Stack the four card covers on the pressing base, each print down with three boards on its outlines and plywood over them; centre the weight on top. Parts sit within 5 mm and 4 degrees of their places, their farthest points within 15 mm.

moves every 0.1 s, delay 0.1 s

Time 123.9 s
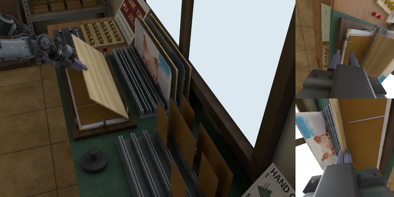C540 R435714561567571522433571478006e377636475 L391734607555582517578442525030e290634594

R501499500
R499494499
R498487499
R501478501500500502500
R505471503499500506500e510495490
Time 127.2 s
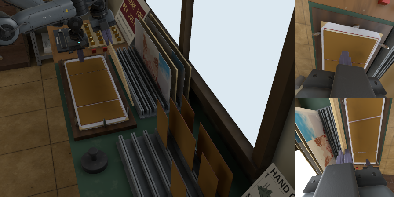C540 R462686569520598506407521470006e383635506 L421739615502600501595498530000e341638603

L506518501
L500514500
L500508500500500500500
hold
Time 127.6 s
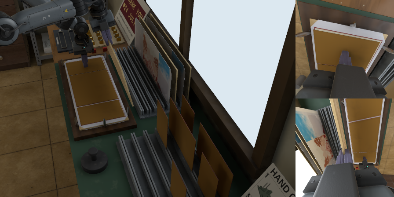C540 R462687569520598506407521470006e383635506 L424746615500600500595500530000e356632607

L500502500
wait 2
L501502502
L502502503
L502502505
L503502506
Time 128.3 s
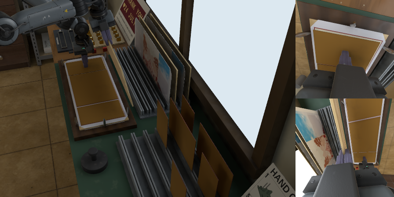C540 R462687569520598506407521470006e383635506 L424746615499600500595501530000e357632607

hold
hold
hold
L499501503
L499498503
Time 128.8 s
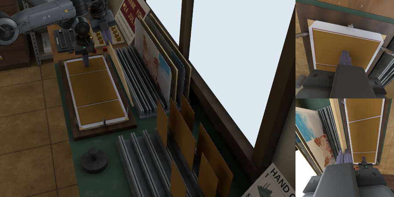C540 R462687569520598506407521470006e383635506 L425746616500600500595500530000e358631608

L499492502
L499484500
L497474503
L495465509500500500510
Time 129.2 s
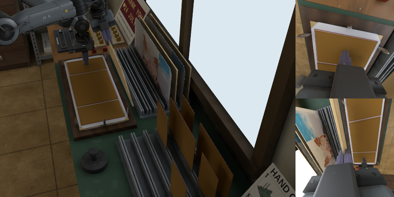C540 R462687569520598506407521470006e383635506 L424743617500600500595500530000e353634606

L490461518500500500508
L485460526500500500511
L482461531
L481461532500500500516
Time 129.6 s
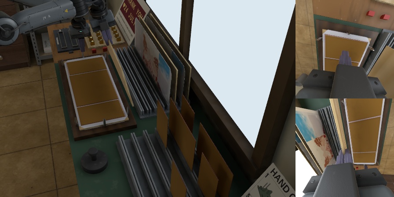C540 R462687569520598506407521470006e383635506 L420726624500600500595500530000e338638606

L482461532
L482462533500500501510
L483463531
L484466528
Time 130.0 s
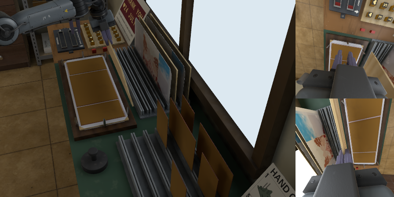C540 R462687569520598506407521470006e383635506 L412709638501600500595500530020e327640610

L487475522
L492484514
L497492506
L499498502501500500503
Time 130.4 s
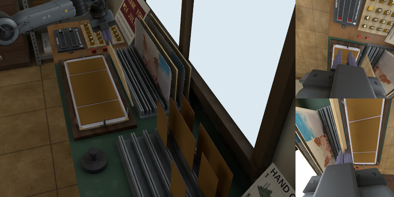C540 R462687569520598506407521470006e383635506 L406697647500600499595500530020e323640613

hold
hold
hold
hold
